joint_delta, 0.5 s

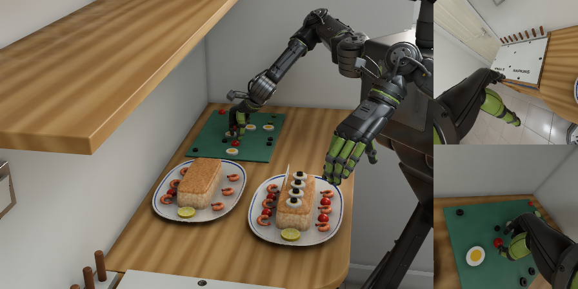R joints 81 116 -115 125 32 -71 128, 205 -588 44, 16 -2 -99, -9 -100 1, 17, tips 15 24 124, 15 69 125, 7 44 74, -10 40 66, -21 39 60. L joints 97 51 -67 125 74 -99 68, 430 177 317, 0 0 -100, -100 0 0, 96, tips 15 12 123, 21 -106 124, 4 -106 125, -13 -107 122, -28 -104 102. Torso joints 432. Base. Camera 1171 915 858, -46 -78 -43, -85 52 -4

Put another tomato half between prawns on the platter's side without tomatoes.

R500489490493495503511504t500497500i499502500m500500500r500500500l500500500 B500500500
